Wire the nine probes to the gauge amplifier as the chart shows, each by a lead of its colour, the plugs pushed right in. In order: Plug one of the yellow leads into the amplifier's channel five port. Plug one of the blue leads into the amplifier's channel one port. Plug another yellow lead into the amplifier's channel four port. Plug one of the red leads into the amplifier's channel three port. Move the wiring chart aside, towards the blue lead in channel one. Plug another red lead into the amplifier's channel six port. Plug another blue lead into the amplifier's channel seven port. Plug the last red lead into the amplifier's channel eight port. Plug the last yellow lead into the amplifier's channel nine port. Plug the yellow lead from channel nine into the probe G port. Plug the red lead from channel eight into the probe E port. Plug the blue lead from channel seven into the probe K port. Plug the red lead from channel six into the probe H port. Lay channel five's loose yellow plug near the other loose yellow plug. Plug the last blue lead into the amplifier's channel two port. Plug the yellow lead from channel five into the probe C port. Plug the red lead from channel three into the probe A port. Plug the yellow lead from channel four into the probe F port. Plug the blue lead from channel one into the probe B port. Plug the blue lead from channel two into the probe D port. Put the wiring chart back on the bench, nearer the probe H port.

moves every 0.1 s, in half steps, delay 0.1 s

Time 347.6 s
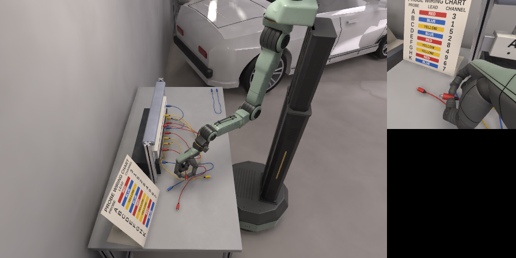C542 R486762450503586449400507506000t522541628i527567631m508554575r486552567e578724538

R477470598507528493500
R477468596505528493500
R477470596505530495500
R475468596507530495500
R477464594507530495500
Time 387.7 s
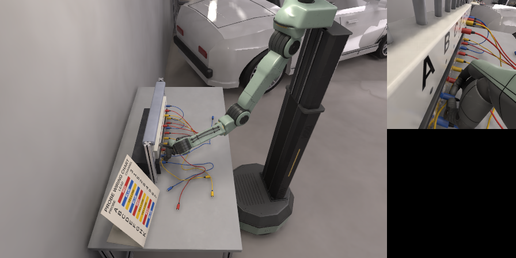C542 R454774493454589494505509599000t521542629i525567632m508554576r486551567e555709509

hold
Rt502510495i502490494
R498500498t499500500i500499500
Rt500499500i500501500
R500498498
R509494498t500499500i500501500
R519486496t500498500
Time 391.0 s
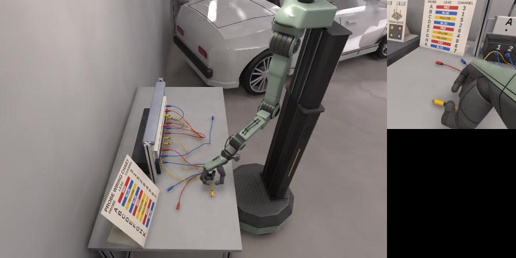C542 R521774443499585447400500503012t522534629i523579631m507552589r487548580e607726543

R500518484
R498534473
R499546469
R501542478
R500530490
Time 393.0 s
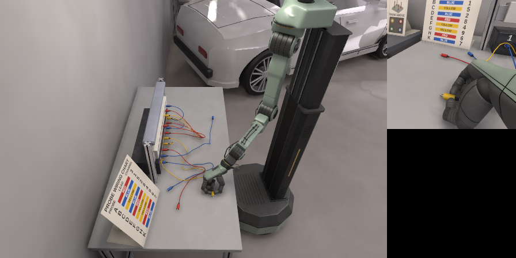C542 R521786436499585447400500503000t523541628i525567631m508552587r486549578e603726538

R500484500t502515493i503486492m500500496r500500497
R500470502t501511495i502489494m500500496r500500497
R501454506t501508496i502491495m500500496r500500497
R500446508m500500496r500501497
R500448510t501510496i502490495m500500496r500501497
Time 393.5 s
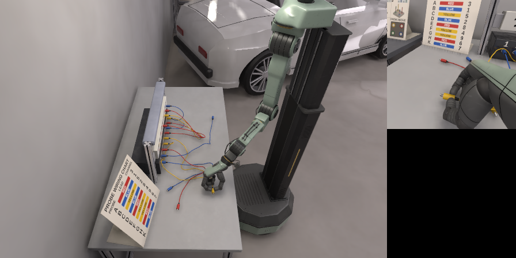C542 R521777437499585447400500503000t522541629i525567631m508553581r486549573e604726539

R500462508t501512495i502488494m500500497r500501497
R499476504t501514493i502487492m500501497r500501497
R500488502t502513494i503488493
Rt501509496i502491495m500501498r500501498
Rr500502498
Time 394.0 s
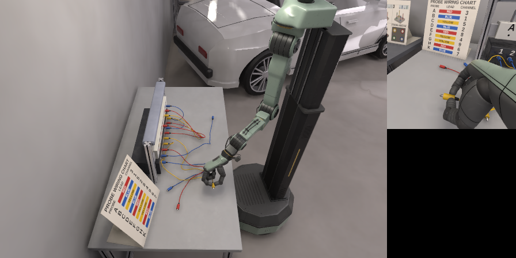C542 R521770439499585447400500503000t522541629i527567631m508554576r486551568e605726540

Rr500501499
hold
R498500502
R492496507500506500500
R482492517498514498500
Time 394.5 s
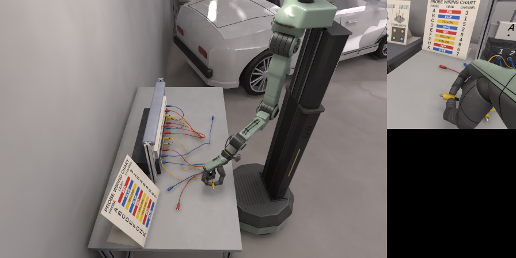C542 R520770439498585447400500503000t522541629i525567631m508554575r486552567e605726540

R468484532497524495500
R455478545496534491500
R445472553494542490500t502510495m500500501
R442470559494548490500t502512494i502489493
R442470561496550491500t502514493i502487492
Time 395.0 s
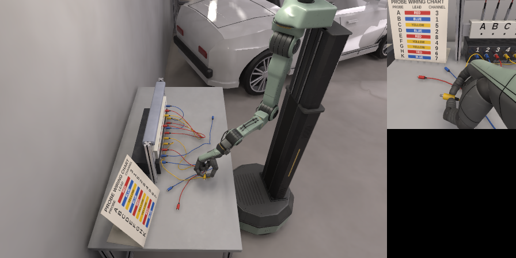C542 R509764451488583445406508533000t522541629i525567631m508554575r486552567e604726539

R442468561496550491500t503515492i503485491
R440468560494550490500t503517491i504484490
R441470563494550489500t503519490i504482489
R444470561496550489500
R443470563496550491500
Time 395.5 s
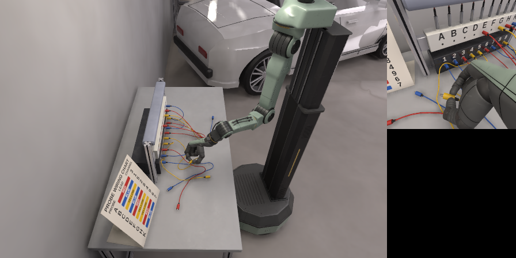C542 R492755468471581450433520571000t523541629i525567631m508554576r486552567e597726532

R443472563496550491500
R445474566494550490500
R446478568494550490500
R446480570496550489500
R445480572496550489500
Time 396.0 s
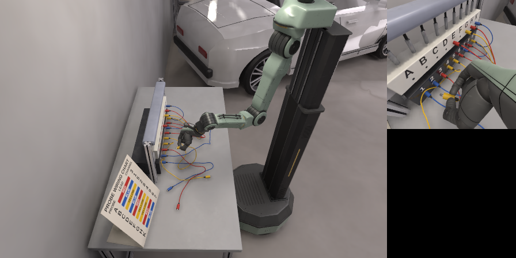C542 R476748487457582462474530592000t523541629i525567631m508554576r486552567e583723525

R447482572496548491500
R450494559495538493500
R454506543497528495500
R464512525500516498500
R476514509
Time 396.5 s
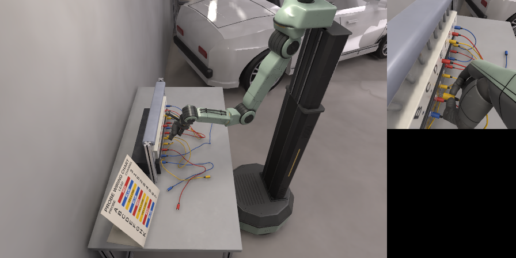C542 R462747503452584475510534593000t523541629i525567631m508554576r486552567e566717521

R488508499
R498502500t502515492i503486491m500500499
Rt502512494i503488493
Rt501508496i501491495
Ri500491495
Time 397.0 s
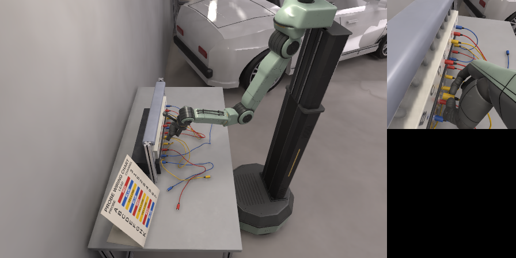C542 R459748504451584475511534593000t523541629i527567631m508554575r486552567e563716521

Rt501509496
hold
R500500500
hold
R498500502498496500500
R496500501498494498500
R495500503500494498500
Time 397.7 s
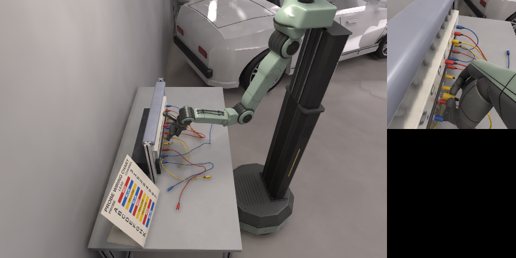C542 R459748504452584474510534593000t523541629i525567631m508554575r486552567e563716521

hold
R498500502500496500500
R496498501
R494498501
R492500498
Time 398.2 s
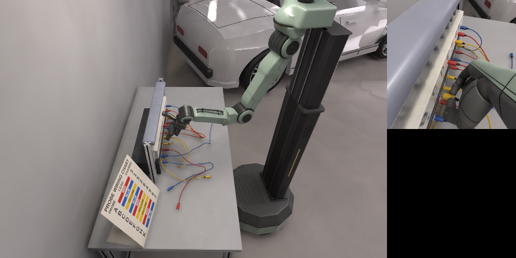C542 R458748504454584473507534594000t523541629i525567631m508554575r486552567e563716522

R492500498
R492500500
R492500500
hold
Ri502490494m500500501
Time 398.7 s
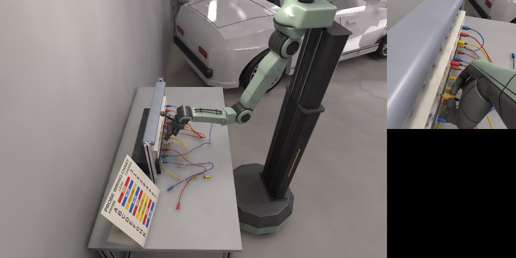C542 R456748504454584473507534594000t522541629i525567631m508554575r486552567e561715521

Rt502512494i503489493
Rt502514493i503487492
Rt502516492i502484490
R494498499t502518491i500482488
R490498498t503519490i499481487
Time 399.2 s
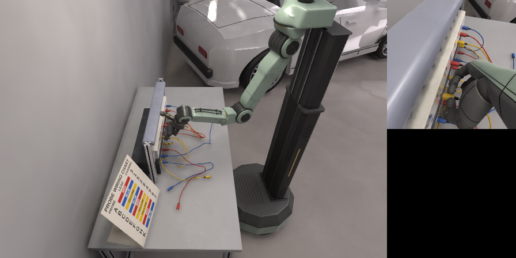C542 R456749505454584473507534594000t522541629i530567632m508554576r486552567e561715521

R490498498
R490500500
R487500501
R485500501
R484500500
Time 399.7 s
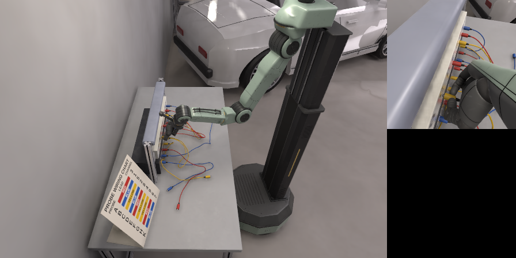C542 R455748504454584473507534594000t521542628i524567631m508554576r486552567e560714521

R482500500
hold
hold
R496500501
R504500501
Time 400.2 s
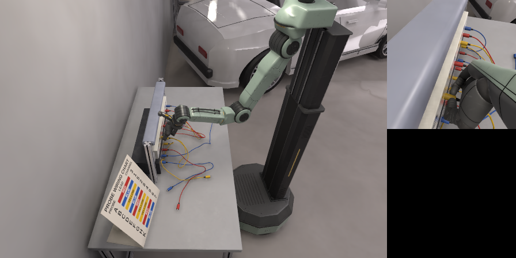C542 R453748504454584473507534594000t520542628i524567631m508554576r486552567e559714521

hold
hold
R503500503
Rt505518491i504482488
R502500500t504514493i503486491
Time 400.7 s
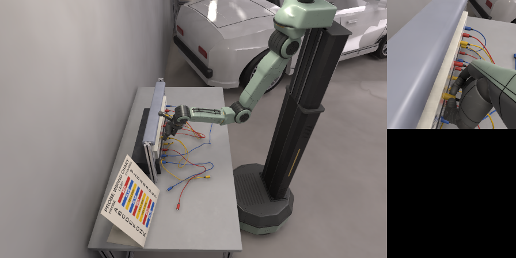C542 R454748504454584473506534594000t521541629i525567631m508554576r486552567e559714521

Rt501505498i501495497
R502500498t499500500i500501500
Rt500499500
R504500499t500499500i500501500
R511492498t500499500i500501500
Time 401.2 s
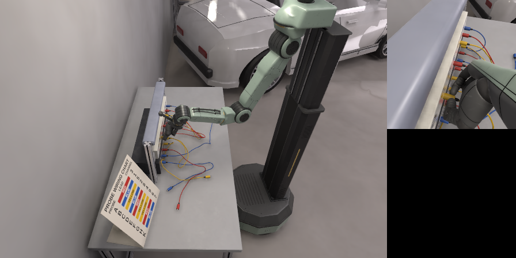C542 R454748504454584473507534594001t521540629i524568632m508554576r486552567e559714521

R521482498500498500500t500497500i500503500
R529466498500494500500t500496500i499506499m500499504r500499504
R531454497502486502500t501500500i499503499m500499508r500498506
R515450489505474505500t500498500i499504499m500498509r500499506
R498456481507464508500t500495500i499505500m500500507r500499507
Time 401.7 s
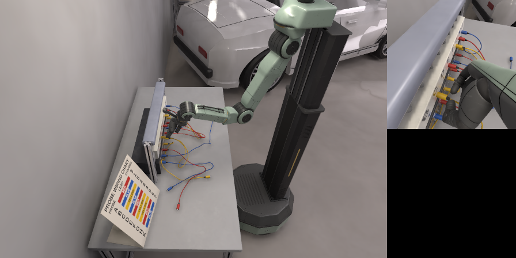C542 R460741503454584470501534594007t522537629i524574631m508553580r486550571e563716522

R491470467508460510500t500495500m500500505r500499506
R496486454510458510500t501498500m500501504r500499505
R508506434510458510500
R522526419508458510500t500501500
R528538412504458509500
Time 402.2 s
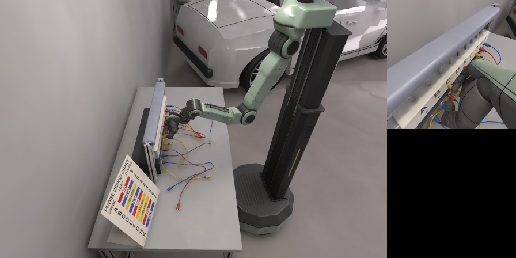C542 R460735492461583461463524590013t523534629i523579631m508553589r486549579e568718521

R530544410502460509500
R526548409502462509500
R524552409504460509500
R522552409504458509500
R520552408502458509500
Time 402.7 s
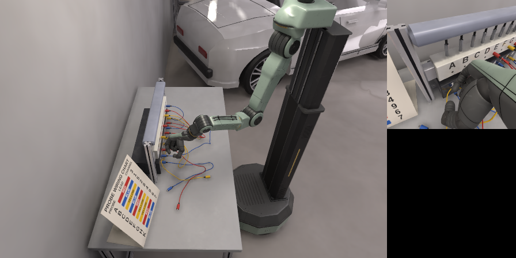C542 R468747466471583452430515569013t522534629i523579631m508553589r486549579e577721521

R518552408502458509500
R520552410504460509500
R522554409504460509500
R524554411504462509500
R522552421504466509500
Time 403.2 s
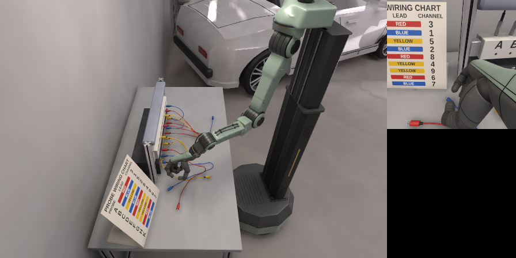C542 R474762440485584448407506537013t522534629i523579631m508553589r486549579e579721517

R517550432503474507500
R510542455501486504500
R503528476500494502500
R500514492
hold
